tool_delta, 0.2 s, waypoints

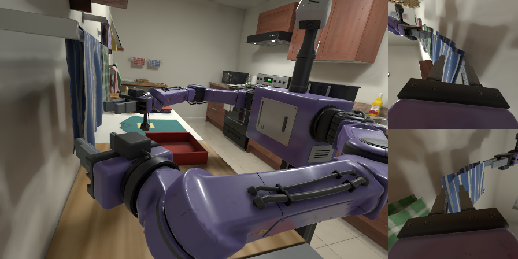R -214 133 558, -39 0 -92, 92 1 -39, 29. L -136 135 296, -73 0 68, -68 0 -73, 42. Base. Camera 393, 3 30 95, 99 -11 0

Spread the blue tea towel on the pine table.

R500501518500500500500 L500500517500500500500 B500500500
